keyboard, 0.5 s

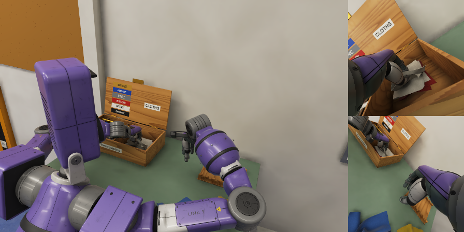R 86 585 801, 0 100 0, -4 0 100, 30, tips 15 25 124, 21 69 125, 4 69 125, -12 69 121. L -147 728 1091, 12 95 28, -37 31 -88, 0, tips 15 -41 123, 21 -54 125, 4 -54 124, -13 -50 122. Base. Camera 787, 3 46 89, 100 -6 0

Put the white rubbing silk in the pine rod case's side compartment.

R> x1 L> a1 f2 s1 thumb -1 6 2 index 0 -5 1 middle 0 -3 1 ring 0 -4 0
